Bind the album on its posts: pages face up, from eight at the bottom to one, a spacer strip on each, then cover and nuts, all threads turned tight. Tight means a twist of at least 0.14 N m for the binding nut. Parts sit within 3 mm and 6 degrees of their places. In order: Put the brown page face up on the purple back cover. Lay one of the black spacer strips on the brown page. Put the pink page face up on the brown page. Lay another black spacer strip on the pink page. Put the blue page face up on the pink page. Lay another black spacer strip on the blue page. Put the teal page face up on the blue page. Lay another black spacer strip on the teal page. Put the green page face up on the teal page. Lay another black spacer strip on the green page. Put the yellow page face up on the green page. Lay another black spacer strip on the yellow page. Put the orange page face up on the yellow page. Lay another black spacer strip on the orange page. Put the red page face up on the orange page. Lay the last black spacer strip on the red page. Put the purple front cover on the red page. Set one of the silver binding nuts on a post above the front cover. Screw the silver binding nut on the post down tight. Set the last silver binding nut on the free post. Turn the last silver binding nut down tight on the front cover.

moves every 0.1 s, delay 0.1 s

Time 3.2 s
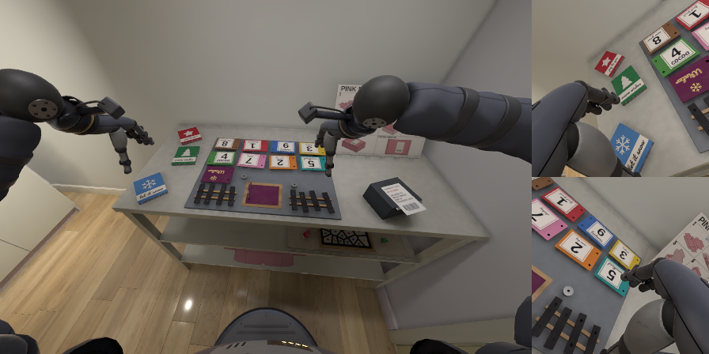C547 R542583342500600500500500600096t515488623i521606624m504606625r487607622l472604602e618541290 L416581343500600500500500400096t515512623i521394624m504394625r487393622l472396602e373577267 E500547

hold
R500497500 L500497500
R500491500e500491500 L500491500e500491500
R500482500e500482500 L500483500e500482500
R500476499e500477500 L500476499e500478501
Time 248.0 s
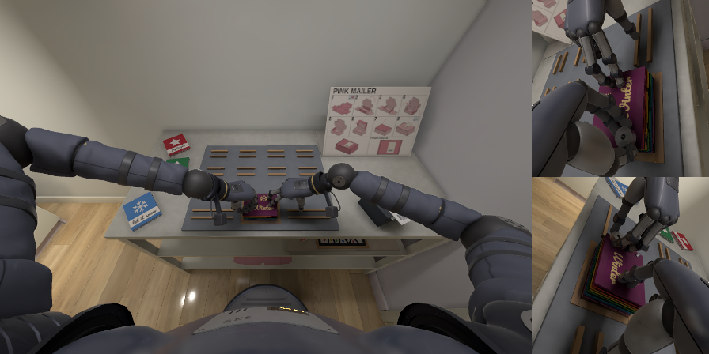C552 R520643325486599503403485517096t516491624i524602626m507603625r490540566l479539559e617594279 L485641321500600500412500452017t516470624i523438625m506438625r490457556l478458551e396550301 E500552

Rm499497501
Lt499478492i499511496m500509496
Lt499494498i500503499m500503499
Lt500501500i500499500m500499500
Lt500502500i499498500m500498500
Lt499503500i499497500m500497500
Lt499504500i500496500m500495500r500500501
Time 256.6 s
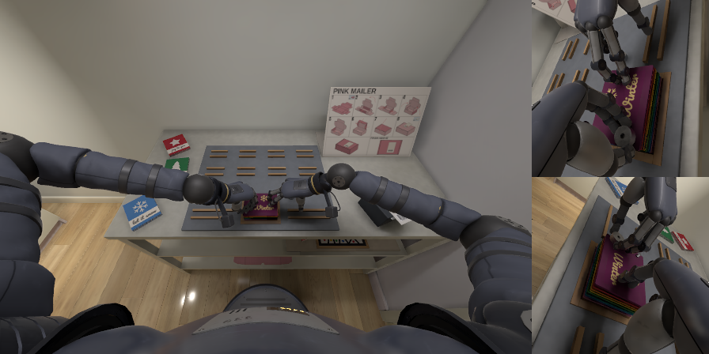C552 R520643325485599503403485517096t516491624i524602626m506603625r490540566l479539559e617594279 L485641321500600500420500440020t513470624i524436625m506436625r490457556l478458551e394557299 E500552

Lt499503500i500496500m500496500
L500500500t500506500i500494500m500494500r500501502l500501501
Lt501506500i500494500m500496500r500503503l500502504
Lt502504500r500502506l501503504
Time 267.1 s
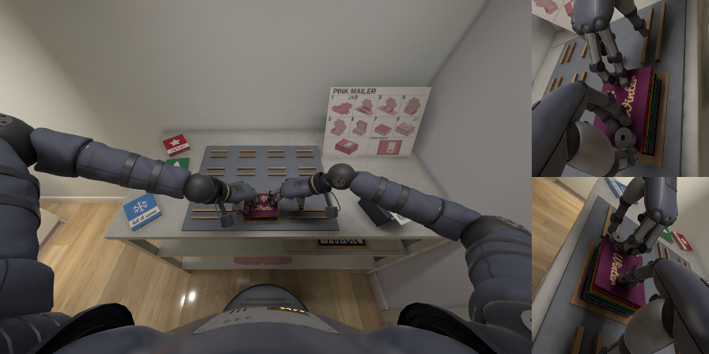C552 R520643325485599503403485517096t516491624i524602626m506603626r490540566l479539559e617594279 L486641321500600500418500443028t515475625i525432625m505432625r490457557l478458551e397550302 E500552

Lr500500504l500500502
Lt500499500r500500504l501500502
Rm500496501 Lt500499500r500500502l501500502
Lr500500502
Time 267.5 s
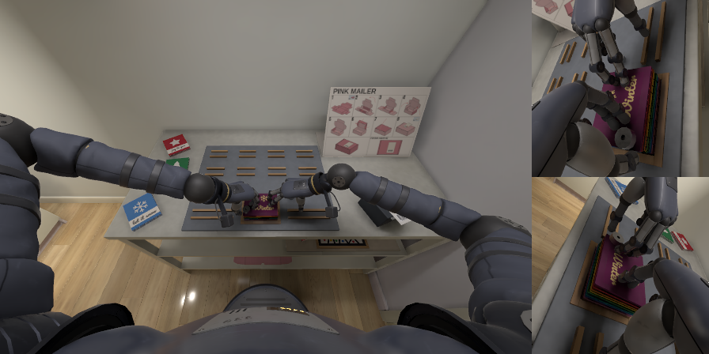C552 R520643325485599503403485517096t516491624i524602626m506603625r490540566l479539559e617594279 L486641321500600500418500443034t515478624i524429625m506429625r490459563l478460556e397550302 E500552

Lr500500502l500500502
hold
Lr500501501
L500500500500499500500t500499500r500501501l501501502
L500500500500493500500t500495499i500503499m500502499r500501500l501501501
L500500500500485500500t500499500i500501500m500499500
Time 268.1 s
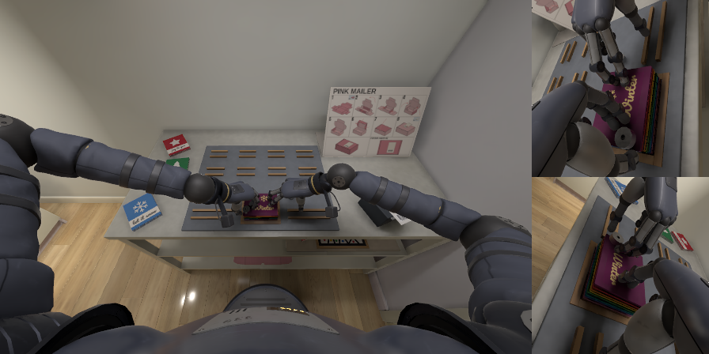C552 R520643325485599503403485517096t516491624i524602626m506603625r490540566l479539559e617594279 L486641321500600500419500442033t515477624i524430625m506429625r490460566l479461559e397551301 E500552

Rm500496501 L500501500500471500500m500500501e499527500
L500501500500457500500m500500501
Rm500496501 L501500500500449500500e524533514
L501500501500447500500i500499500
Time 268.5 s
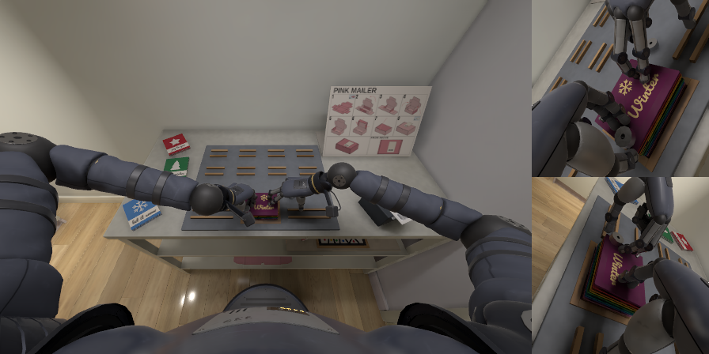C552 R520642325485599503403485517096t516491624i524602626m506602625r490540566l479539559e618594279 L486640321500600499456499410031t515476624i524431625m506430625r490460566l479461559e398561302 E500552

L501500501501449500500e541530517
L501500500501454501500
L500500499500468501500e529517509
L500501499500483501500
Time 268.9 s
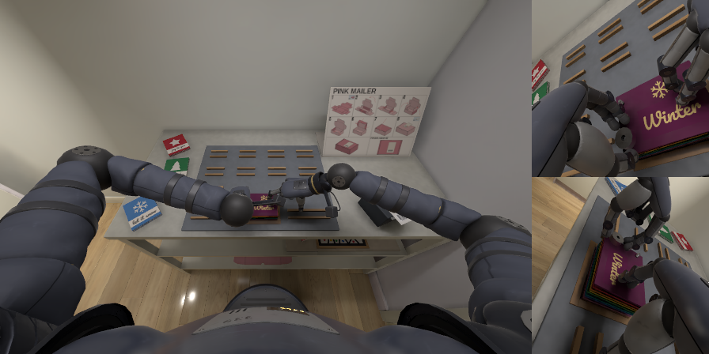C552 R520643325485599503403485517096t516491624i524602626m506603625r490540566l479539559e617594279 L486641321501600500525500403031t515476624i524430625m506430625r490460566l479461559e412574308 E500552

hold
hold
hold
Rm500496501 L501500501500498500500t500496500i500504500m500504500
L501500501500496500500t500492500i500508500m500508500
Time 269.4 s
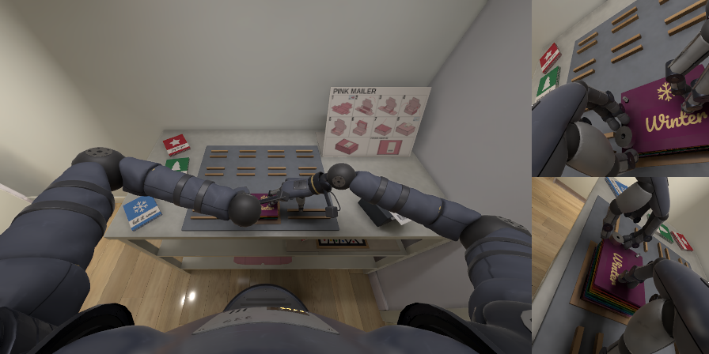C552 R520643325485599503403485517096t516491624i524602626m506602625r490540566l479539559e617594279 L486641321500600500533500406031t515476624i524430625m506430625r490460566l479461559e417576309 E500552

Lt500492498i500503499m500504498
L500500500499499500500t500498500i500502500m500503500
Lt500496499i500502500m500503499
Lt501485496i499509498m500509497r500499498l500499498
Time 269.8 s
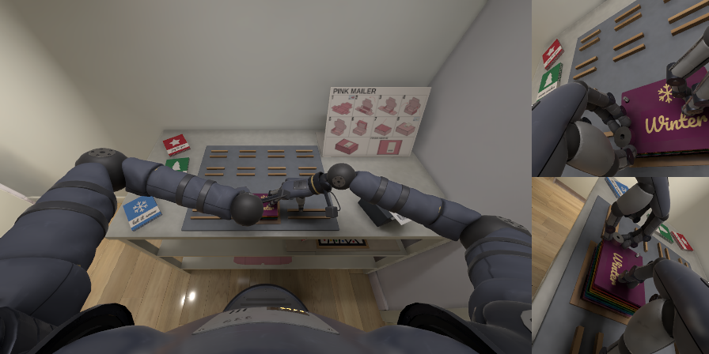C552 R520643325485599503403485517096t516491624i524602626m506602625r490540566l479539559e617594279 L486641321500600500537500407022t515471624i524435625m506434625r490460566l479461559e417577310 E500552

Lt503473490i498514496m500514494r500500497l500500497
Lt503470488i498514495m499515493r500500497
Lt502474490i498512496m499514494r500500497l501499498
Lt501480493i498509497m499511496r500500497l501499498
L499499500500505500500l501499498
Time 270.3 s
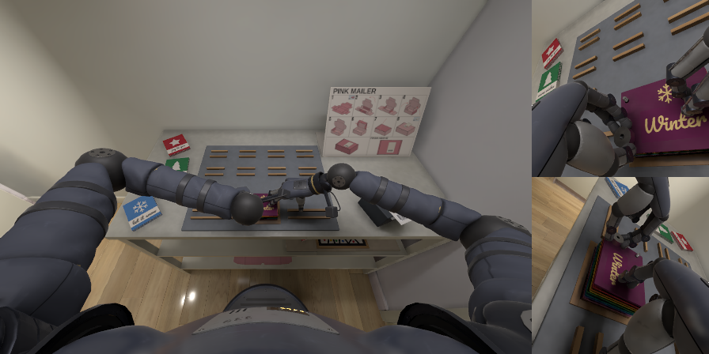C552 R520643325485599503403485517096t516491624i524602626m506602625r490540566l479539559e617594279 L486641321500600500537500407017t516469624i524438625m506436625r490460562l479461556e417577309 E500552

Rm500495500 L499499500500511500500r500500497l500500498
L499500500500518500500i499509497l500500498
L500500500500523500500t500477492i499511497m500512495r500499497l500500498e482485496
L500500501500525500500t499474490i498512496m500513495l500499498
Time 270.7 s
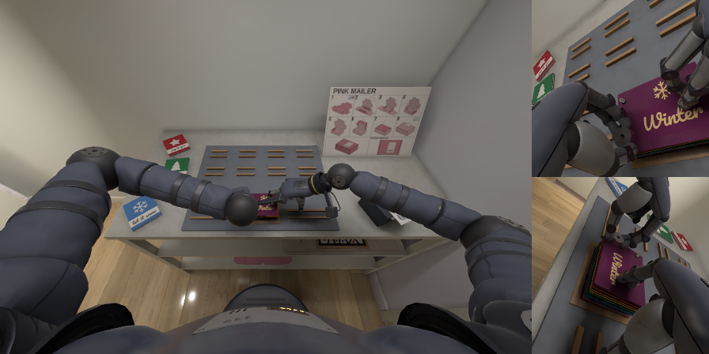C552 R520643325485599503403485517096t516491624i524602626m506602625r490540566l479539559e617594279 L486641321500600500522500403017t517469624i523437625m505437625r490460559l479460553e414575309 E500552

L501499501500525499500t499471488i498514495m500513494
Rm500496501 L501499501500519499500r500499499
L501500500500512500500t496471488l500499499e491492497
L502499500500506500500t495472488
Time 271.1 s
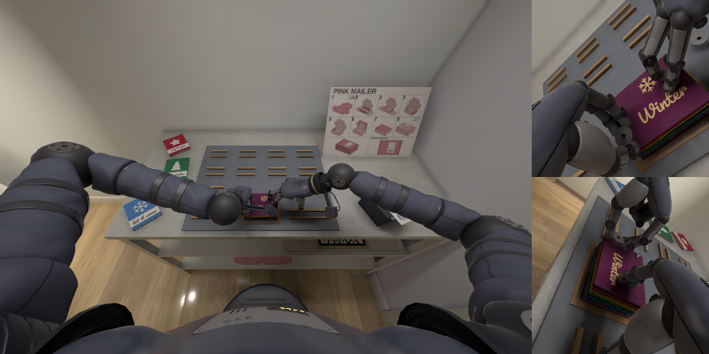C552 R520643325485599503403485517096t516491624i524602626m506601625r490540566l479539559e617594279 L486641321500600500489500401016t521469624i524437625m505439624r490459557l478459552e406569306 E500552

Rm500497502 Lt494472488r499499499
hold
Lt493473488m501511495
Lt496479492i498511496m500508496
Lt497493498i499504499m500503499
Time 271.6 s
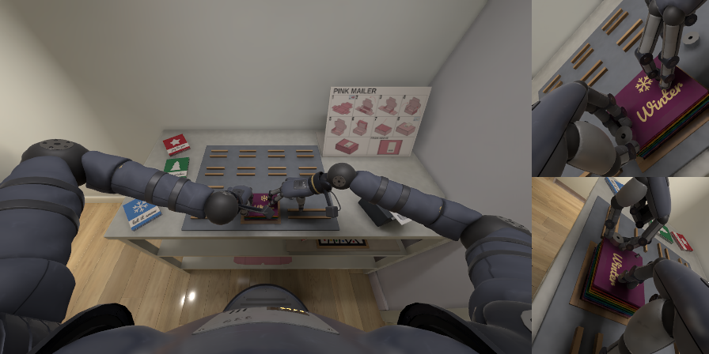C552 R520642325485599503403485517096t516491624i524602626m506601626r490540566l479539559e618594279 L486640321500600500484500401016t521469624i524436625m505439624r490458556l478458551e405568306 E500552

Lt500501500i500499500m500499500
Rm499498501 Lt500502500i500498500m500498500
Rm499498500 Lt499503500i500497500m500497500
Lt499503500i500496500m500496500
Lt497506500i500495500m501493500r500501504l500502504
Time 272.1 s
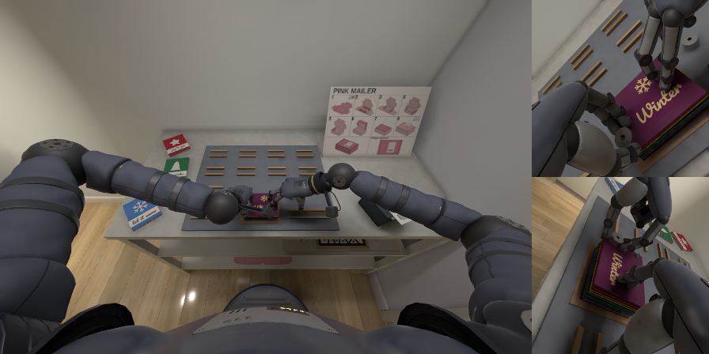C552 R520643325485599503403485517096t516491624i524602626m506602625r490540566l479539559e617594279 L486640321500600500484500401022t521472624i523434625m505435625r490458556l478458551e405567306 E500552

Lt496505500l500501503
Lt496504500r500500505l501502506
Lt497501500r500501504l501500503
Lr500500503l500500503
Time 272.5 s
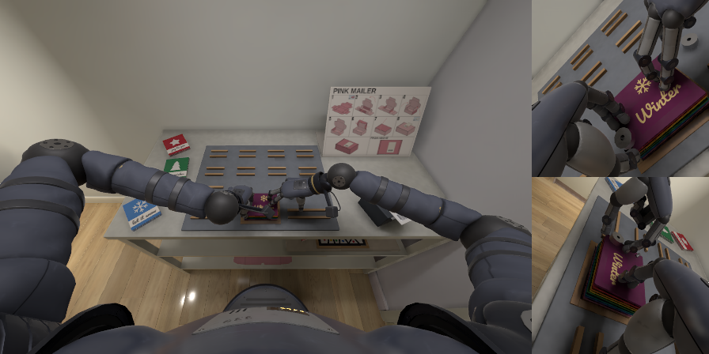C552 R520643325485599503403485517096t516491624i524602626m506603625r490540566l479539559e617594279 L486640321500600500484500401033t517477624i524429625m506429625r490459561l478460556e405567306 E500552

Lt498500500r500500502l500500502
Rm500496501 Lm501500500r500500502
Lr500500502
Ll501500501
Lr500501501
Lr500501501l501501501
Rm501496501 L500500501500503500500t501495500i500503500m500502500r500501500
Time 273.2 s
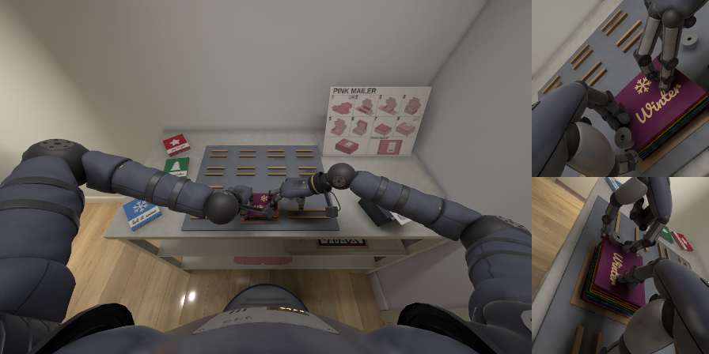C552 R520643325485599503403485517096t516491624i524602626m506602625r490540566l479539559e617594279 L486640321500600500484500401033t515477624i524429625m507429625r490459565l479460559e405567306 E500552

L500500501500506500500t500501500i501500500m500499500r500500501
Lt501493499i500503499m500503499r500500499l500500499
Lt500502500i500499500m500500501r500500501l500500501
L500500500l500500501
